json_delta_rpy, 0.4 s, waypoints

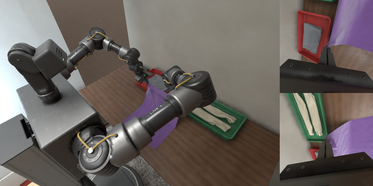R 645 -151 1040, 42 1 -91, -91 -2 -42, 2. L 638 144 1040, 42 0 -91, -91 -3 -42, 2. Base. Camera 54 -508 1755, 45 58 -68, 73 -67 -9

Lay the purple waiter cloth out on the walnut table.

{"right": {"position": {"x": -123.4, "y": -9.8, "z": -59.5}, "rotation": {"roll": -0.9, "pitch": 2.4, "yaw": 1.1}, "grip": 0.00}, "left": {"position": {"x": -132.7, "y": -12.4, "z": -59.3}, "rotation": {"roll": -0.2, "pitch": 2.3, "yaw": 1.6}, "grip": 0.01}, "base": {"forward": 0.1, "left": 0.0, "turn_left": 0.0}}
